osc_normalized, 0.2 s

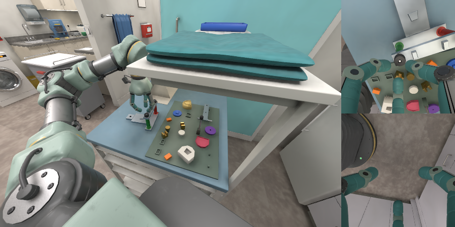R 234 -441 56, 0 0 -100, -3 -100 0, 70, tips 0 -43 147, 38 22 147, -37 21 147. L 380 390 151, 0 0 -100, 85 53 0, 27, tips 0 21 146, 19 -11 146, -18 -11 146. Base. Head 34 40. Camera 94 48 479, 63 43 -65, 56 -83 0

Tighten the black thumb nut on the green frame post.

[0.000, 0.000, 0.000, 0.000, 0.000, 0.000, 0.01, 0.000, 0.000, 0.000, 0.000, 0.000, 0.000, 0.000, 0.000, 0.000, -0.001, 0.005, -0.041, -0.013, -0.002, -0.298, 0.62, 0.000, 0.000, 0.000, 0.000, 0.000, 0.000, 0.000, 0.000, 0.000, 0.000, 0.000, 0.000, 0.000, 0.000]
